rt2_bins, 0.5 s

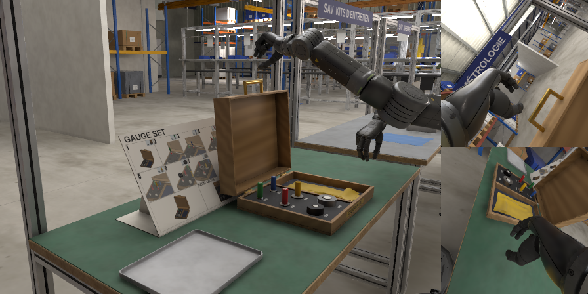R 386 76 113, 0 0 -100, 53 85 0, 34, tips 15 22 124, 23 71 125, 6 72 125, -10 40 66, -21 39 60. L 723 351 468, 79 -18 -59, -42 54 -73, 35, tips 15 -22 124, 24 -72 125, 6 -72 125, -10 -40 66, -21 -39 59. Base. Camera 209 1539 473, 48 -85 -23, -87 -49 0

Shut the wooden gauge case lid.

0 128 128 128 128 128 128 164 128 128 128 128 128 128 128 128 128 128 128 128 128 128 128 127 128 91 138 127 132 158 128 129 128 128 128 128 128 127 128 128 128 128 128 128 128 128 128 128
